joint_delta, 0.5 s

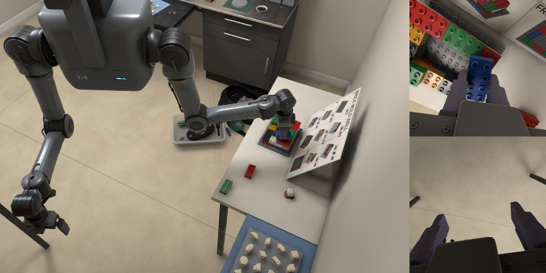R joints 7 0 -6 94 2 -101 4, 469 -206 77, 0 0 -100, 0 -100 0, 94. L joints 0 5 95 101 13 -97 -22, -9 687 106, 2 15 -99, 100 -8 1, 30. Torso joints 618. Base. Camera 877 394 1193, -62 -4 -79, -5 100 -1

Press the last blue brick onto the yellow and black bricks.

R501500500499500500500500 L499617706356366512231470 B500500500
